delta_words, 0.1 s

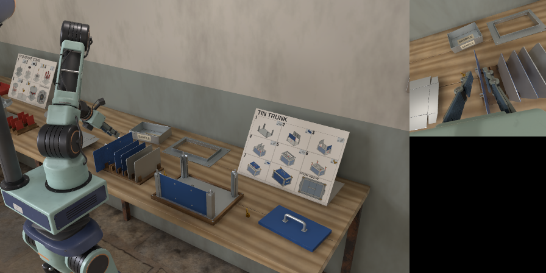R -445 813 1657, 38 76 54, 82 0 -58, 31. Base. Camera 972, -1 45 89, 100 3 0

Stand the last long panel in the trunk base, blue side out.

R down 5 near 1 tipaway 0 B500500500
